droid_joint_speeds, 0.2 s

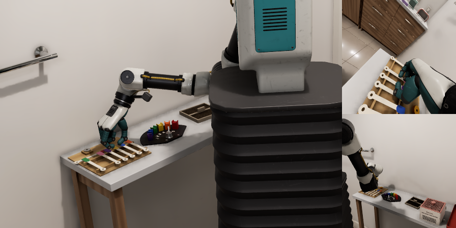R joints 13 16 86 43 -74 -49, 479 -259 47, 0 0 -100, 70 72 0, 5, tips 17 32 107, 18 61 108, 6 43 74, -10 40 66, -22 39 60. Torso joints 445. Base. Camera 81 1389 840, 12 -92 -38, -99 -9 -9

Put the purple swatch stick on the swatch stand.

[0.01, -0.05, -0.19, 0.01, 0.15, -0.13, 0.95, 0.000, 0.000, 0.000, 0.000, 0.000, 0.000, 0.000, 0.000, 0.000, 0.000, 0.000, 0.000, 0.000, 0.000, 0.000, 0.000, 0.000, 0.000, 0.00]
